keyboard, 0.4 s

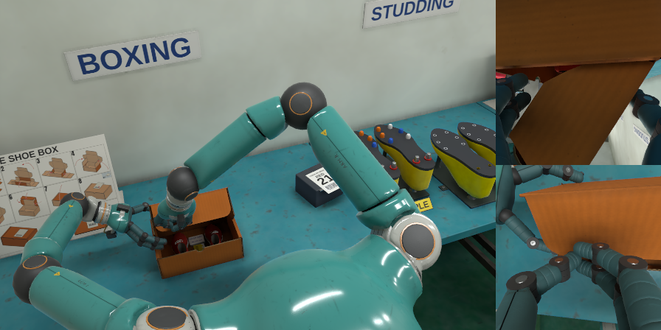R -242 767 797, -31 87 39, 92 16 36, 0, tips 0 -5 144, 12 3 144, -12 4 146. L -296 837 862, 85 51 15, -13 -7 99, 106, tips 0 62 146, 12 -61 147, -12 -61 147. Base. Camera 949, -3 59 80, 100 6 0

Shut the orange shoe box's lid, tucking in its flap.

R> f1 w1 e1 L> a9 r3 s4 k3 e9 j7 z6 thumb 0 1 0 middle 0 1 1
